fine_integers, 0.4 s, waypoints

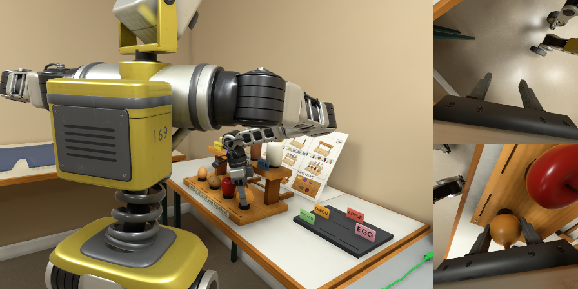R 416 -144 62, 0 -25 -97, 100 8 -2, 58. L 360 311 143, 0 0 -100, -98 -19 0, 59. Base. Camera -445 -295 462, 93 28 -24, 30 -95 3
41551,-14382,6195,20021,21786,-2717,5777,36040,31087,14297,-24167,20029,6,5878,0,0,0

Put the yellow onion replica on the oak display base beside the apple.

41583,-14400,5551,20023,21781,-2713,5190,36014,31090,14310,-24161,20029,4,5878,15,-3,-2
